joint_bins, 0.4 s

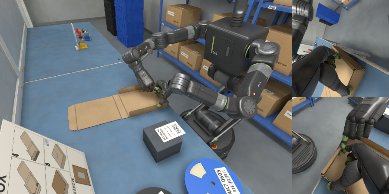R joints 92 9 -76 44 -72 95 129, 556 -43 827, -34 -20 -92, -10 98 -18, 64, tips 19 -9 123, 21 98 126, 6 43 74, -10 40 66, -21 39 59. L joints 68 25 -41 80 93 -85 -86, 566 63 841, 32 -29 -90, 50 86 -10, 71, tips 14 12 122, 15 -105 124, 6 -43 74, -10 -40 66, -22 -39 59. Torso joints 179. Base. Camera 950 630 1386, -37 -69 -62, -89 46 2

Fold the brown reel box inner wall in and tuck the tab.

128 129 128 129 128 128 129 170 128 128 128 126 128 128 128 128 128 128 128 128 128 128 128 127 127 142 114 153 120 118 169 128 128 128 128 125 128 128 128 128 128 128 128 128 128 128 128 128 128 128
